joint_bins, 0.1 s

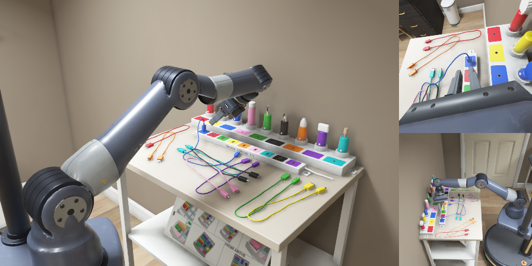R joints -26 66 25 42 101 78, 551 396 80, -45 51 -73, 75 66 0, 18. Torso joints 343. Base. Camera 151 -653 481, 29 88 -37, 95 -31 0

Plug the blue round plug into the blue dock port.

126 132 116 118 138 122 41 128 128 128 128
